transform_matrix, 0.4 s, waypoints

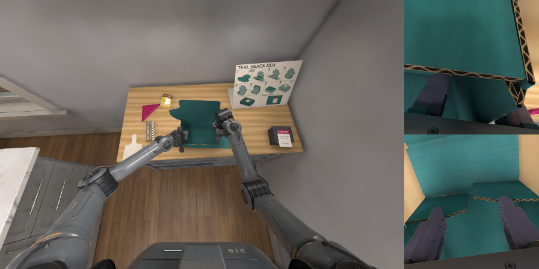R 537 -106 84, 0 0 -100, -100 5 0, 66. L 564 134 36, 55 3 -84, 3 100 5, 50. Base. Head 0 69. Camera 216 0 875, 36 0 -93, 0 -100 0
right matrix: -0.047 -0.999 -0.001 0.537 -0.999 0.047 0.003 -0.106 -0.003 0.001 -1.000 0.084; gripper: 0.066
left matrix: -0.836 0.033 0.548 0.564 0.055 0.998 0.025 0.134 -0.546 0.051 -0.836 0.036; gripper: 0.050
base: 0.000 0.000 0.000
head: -0.001 1.200

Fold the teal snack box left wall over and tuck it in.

right matrix: -0.049 -0.999 -0.004 0.533 -0.999 0.049 0.003 -0.105 -0.003 0.004 -1.000 0.077
left matrix: -0.836 0.026 0.548 0.564 0.054 0.998 0.036 0.138 -0.546 0.060 -0.836 0.036; gripper: 0.009
